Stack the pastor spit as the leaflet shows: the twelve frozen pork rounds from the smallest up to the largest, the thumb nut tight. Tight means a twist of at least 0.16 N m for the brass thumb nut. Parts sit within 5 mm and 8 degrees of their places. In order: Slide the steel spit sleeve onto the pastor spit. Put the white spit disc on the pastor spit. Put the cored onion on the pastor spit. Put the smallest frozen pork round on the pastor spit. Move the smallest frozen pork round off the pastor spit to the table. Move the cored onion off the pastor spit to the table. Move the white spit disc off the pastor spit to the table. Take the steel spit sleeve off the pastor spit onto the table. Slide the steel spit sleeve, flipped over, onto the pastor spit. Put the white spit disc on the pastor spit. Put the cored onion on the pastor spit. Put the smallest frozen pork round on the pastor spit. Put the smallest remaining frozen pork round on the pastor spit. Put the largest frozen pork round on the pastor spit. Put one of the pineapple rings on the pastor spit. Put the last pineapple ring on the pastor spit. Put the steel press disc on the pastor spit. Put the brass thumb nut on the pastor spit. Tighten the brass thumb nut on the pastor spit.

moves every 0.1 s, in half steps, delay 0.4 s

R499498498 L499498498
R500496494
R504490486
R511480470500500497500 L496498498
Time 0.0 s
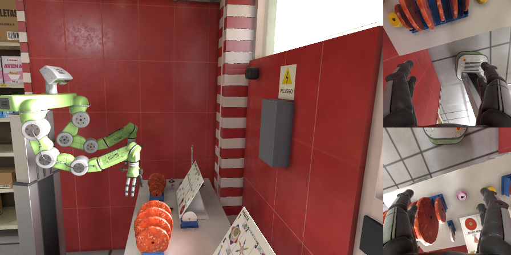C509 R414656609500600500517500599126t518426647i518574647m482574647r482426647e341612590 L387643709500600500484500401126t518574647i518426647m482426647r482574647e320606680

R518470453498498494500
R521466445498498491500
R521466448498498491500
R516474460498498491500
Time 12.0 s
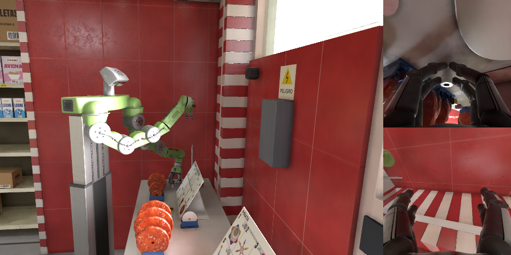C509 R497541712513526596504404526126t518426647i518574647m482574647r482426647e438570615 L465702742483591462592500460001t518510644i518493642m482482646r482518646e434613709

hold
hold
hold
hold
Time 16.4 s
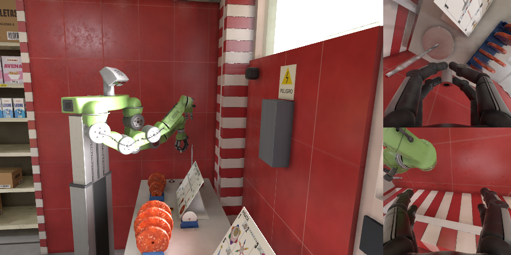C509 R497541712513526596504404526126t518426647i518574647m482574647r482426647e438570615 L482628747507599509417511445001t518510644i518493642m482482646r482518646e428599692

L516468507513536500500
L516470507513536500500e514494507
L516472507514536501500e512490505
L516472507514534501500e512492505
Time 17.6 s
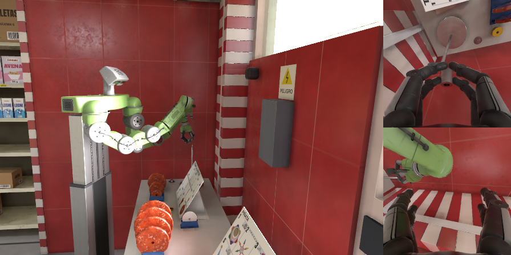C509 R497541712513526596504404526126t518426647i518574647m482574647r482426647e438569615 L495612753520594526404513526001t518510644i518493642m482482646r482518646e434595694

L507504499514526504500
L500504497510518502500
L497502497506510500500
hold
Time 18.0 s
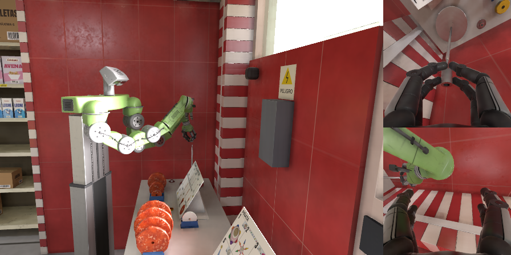C509 R497541712513526596504404526126t518426647i518574647m482574647r482426647e438569615 L499609755524592531414506550001t518510644i518493642m482482646r482518646e436597695

hold
hold
hold
hold
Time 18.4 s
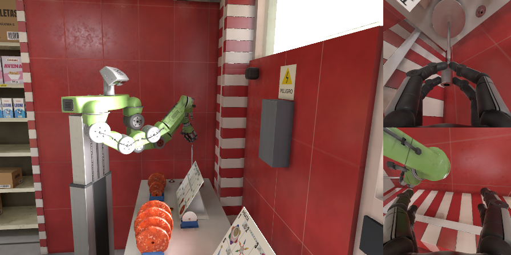C509 R497541712513526596504404526126t518426647i518574647m482574647r482426647e438569615 L500611755527590534422500563001t518510644i518493642m482482646r482518646e436601694

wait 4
L497502497
L499506496
L499510496
L499512496
L499512496
L499512498
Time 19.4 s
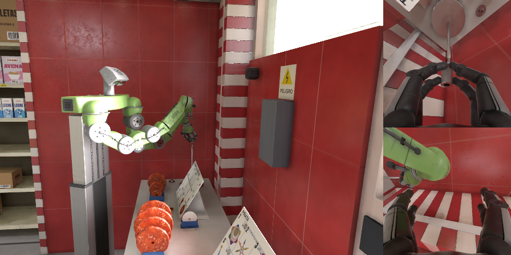C509 R497541712513526596504404526126t518426647i518574647m482574647r482426647e438569615 L500611755527590534422500563001t518510644i518493642m482482646r482518646e436601694

L497512500
L496512498
L497512497
L497514497
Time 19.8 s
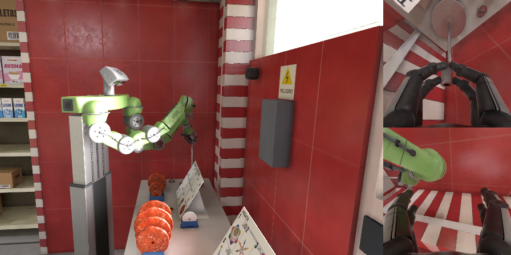C509 R497541712513526596504404526126t518426647i518574647m482574647r482426647e438569615 L501614755527590534422500562001t518510644i518493642m482482646r482518646e436603693

L496516498
L496514498
hold
L497508500
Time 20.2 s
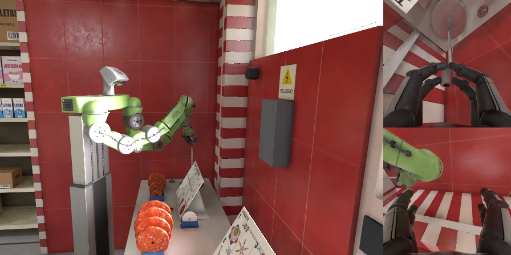C509 R497541712513526596504404526126t518426647i518574647m482574647r482426647e438569615 L501616755528590534422500563001t518510644i518493642m482482646r482517645e435605693

hold
Lr500490497
hold
hold
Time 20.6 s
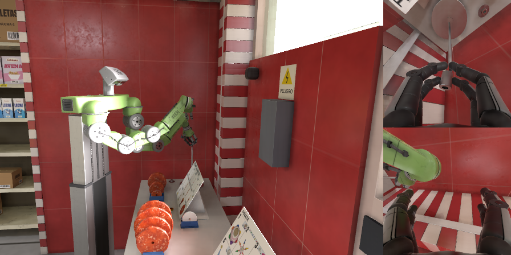C509 R497541712513526596503404526126t518426647i518574647m482574647r482426647e438569615 L501618754528590535422500563001t518510644i518493642m482481646r482516645e435606693

hold
hold
L496508498
L496512498
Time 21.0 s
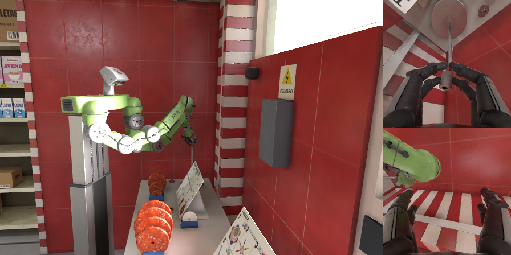C509 R497541712513526596504404526126t518426647i518574647m482574647r482426647e438569615 L501618755528590535422500563001t518510644i518493642m482481646r482516645e435606693

L496516498
L496522498
L496528498
L496536498
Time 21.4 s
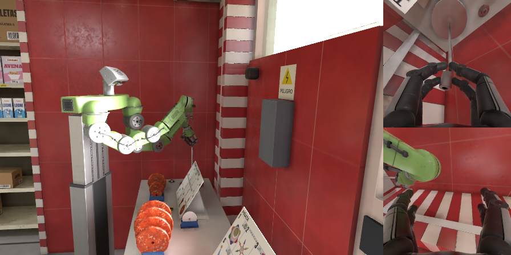C509 R497541712513526596504404526126t518426647i518574647m482574647r482426647e438569615 L501618755528590535422500563001t518510644i518493642m482481646r482516645e435606693

L499546498
L499564498t500497500i500502500m500513497r500488497
L500578497i500503500r500488497
L499596493
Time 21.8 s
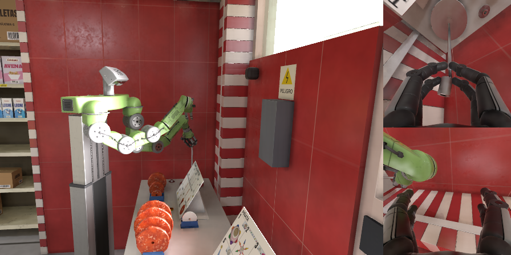C509 R497541712513526596503404526126t518426647i518574647m482574647r482426647e438569615 L501622755528590535422500562001t518510644i518493642m482482646r482517645e434608692

L499602493t500498499
L499606493
L499606493t500501500i500498500m500500499r500492497
L499608493t500505501i500494502m500496501r500496499
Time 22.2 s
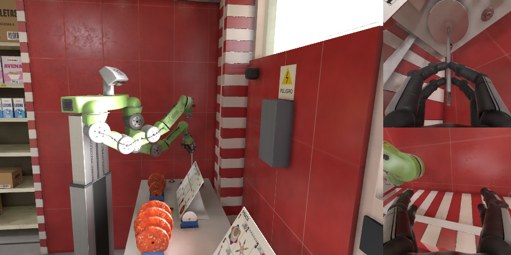C509 R497541713513526596503404526126t518426647i518574647m482574647r482426647e438569615 L500636755527590534422500562000t518508644i518494643m482492644r482515646e431614690

L499608493t500503501i500496502m500498501r500494498
L499606496t500498499i500502499m500504499r500488496
L499602496t500495498i500506497m500507497r500486495
L498602494t500495498i500507497m500507497r500486495
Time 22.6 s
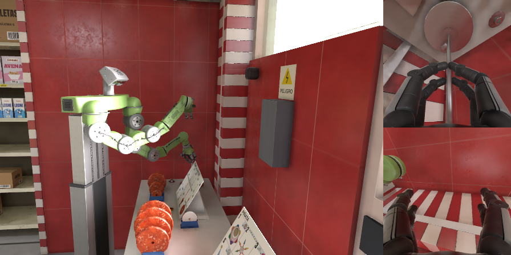C509 R497541712513526596503404526126t518426647i518574647m482574647r482426647e438569615 L501655755527590534422500562000t518508644i518494643m482492644r482516646e427622686

L499604493i500504499
L499598493t500500501i500499501m500501500r500491497
L496586493t500503502i500495503m500497502r500495499
L496566493i500495502
